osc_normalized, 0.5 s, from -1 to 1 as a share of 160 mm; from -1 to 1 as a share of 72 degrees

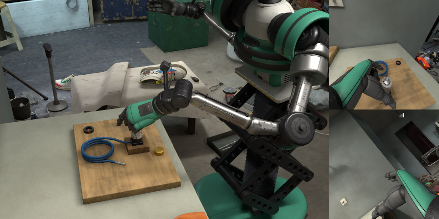R 267 -433 1093, 77 63 0, 59 -72 36, 96, tips 15 -12 123, 21 106 124, 4 106 125, -13 107 122, -28 104 102. L 586 107 931, -10 -60 -79, -99 13 2, 66, tips 15 10 123, 15 -99 125, 6 -43 74, -10 -40 66, -21 -39 60. Base. Camera 920 1068 1583, -35 -78 -52, -91 41 0

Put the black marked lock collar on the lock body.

[0.000, 0.000, 0.000, 0.000, 0.000, 0.000, -1.00, 0.000, 0.000, 0.000, 0.000, 0.000, 0.000, 0.000, 0.000, 0.000, 0.000, 0.000, 0.000, 0.000, 0.000, 0.000, 0.309, -0.396, -0.096, 0.100, -0.023, -0.043, 0.12, 0.001, -0.066, -0.007, 0.001, 0.077, -0.084, 0.000, 0.000, 0.000, 0.000, 0.000, 0.000, 0.000, 0.000, 0.000, 0.000, 0.000, 0.000]
